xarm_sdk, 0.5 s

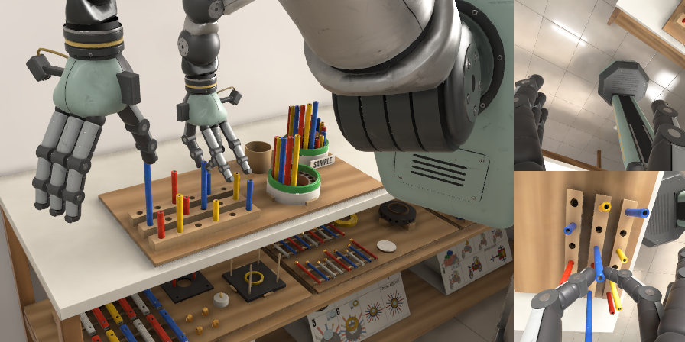R 529 -103 140, -7 1 -100, -98 20 7, 6, tips 0 -13 145, 23 94 136, 0 11 146, -23 92 138. L 389 291 323, 0 0 -100, 0 -100 0, 126, tips 0 76 145, 23 -74 147, 0 -74 147, -23 -74 147. Base. Camera -40 701 633, 43 -78 -46, -86 -51 5
right.set_servo_cartesian([529.2, -103.4, 139.7, 176.2, 0.0, -101.7])
right.set_gripper_position(43)
right.move_thumb(0.0, -12.8, 144.6)
right.move_index(23.0, 93.8, 136.5)
right.move_middle(0.0, 11.3, 146.2)
right.move_ring(-23.0, 92.2, 137.8)
left.set_servo_cartesian([389.2, 291.4, 323.1, 179.9, 0.2, 0.0])
left.set_gripper_position(850)
left.move_thumb(0.0, 75.7, 144.9)
left.move_index(23.0, -74.1, 146.5)
left.move_middle(0.0, -74.1, 146.5)
left.move_ring(-23.0, -74.1, 146.5)
base.move(0.0, 0.0, 0.0)

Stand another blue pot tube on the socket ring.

right.set_servo_cartesian([508.0, -169.5, 224.5, 176.0, -0.1, -104.0])
right.set_gripper_position(0)
right.move_thumb(0.0, -4.4, 141.1)
right.move_index(23.0, 82.1, 143.4)
right.move_middle(0.0, 0.0, 141.4)
right.move_ring(-23.0, 86.2, 141.3)
left.set_servo_cartesian([388.5, 291.2, 323.4, 179.9, 0.1, 0.1])
base.move(0.0, 0.1, 0.0)
